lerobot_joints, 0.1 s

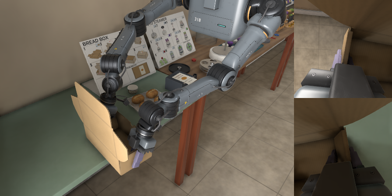R joints 75 2 -95 35 -56 -17 125, 707 -90 831, 38 -3 -93, -9 -100 0, 42. L joints 43 -6 -7 48 3 -70 1, 726 145 824, 37 -4 -93, -9 -100 1, 14. Torso joints 424. Camera 1133 603 1520, -59 -58 -56, -70 71 1
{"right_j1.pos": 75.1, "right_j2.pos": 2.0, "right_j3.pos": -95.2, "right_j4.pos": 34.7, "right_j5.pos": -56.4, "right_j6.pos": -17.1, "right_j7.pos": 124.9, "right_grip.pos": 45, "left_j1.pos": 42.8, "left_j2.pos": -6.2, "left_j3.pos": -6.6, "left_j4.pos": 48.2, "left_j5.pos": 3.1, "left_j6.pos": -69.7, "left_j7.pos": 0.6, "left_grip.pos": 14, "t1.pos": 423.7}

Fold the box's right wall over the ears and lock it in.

{"right_j1.pos": 75.0, "right_j2.pos": 2.0, "right_j3.pos": -95.2, "right_j4.pos": 34.6, "right_j5.pos": -56.3, "right_j6.pos": -17.0, "right_j7.pos": 124.8, "right_grip.pos": 34, "left_j1.pos": 42.4, "left_j2.pos": -6.1, "left_j3.pos": -6.8, "left_j4.pos": 48.7, "left_j5.pos": 3.3, "left_j6.pos": -69.4, "left_j7.pos": 0.7, "left_grip.pos": 10, "t1.pos": 423.5}
